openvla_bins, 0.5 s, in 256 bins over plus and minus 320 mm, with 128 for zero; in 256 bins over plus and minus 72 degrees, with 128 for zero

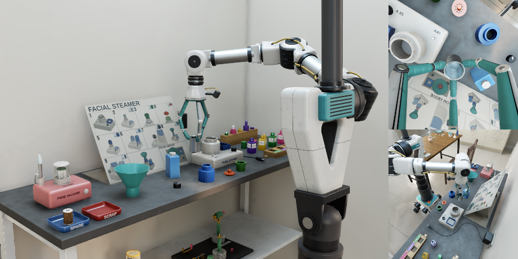R 4 30 1750, -1 98 21, -70 15 -70, 37, tips 0 -23 199, 23 13 199, -22 13 199. Camera 533, 0 -98 -21

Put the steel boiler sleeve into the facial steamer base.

148 113 158 129 106 124 31 128 128 128 127 128 128 129 128 128
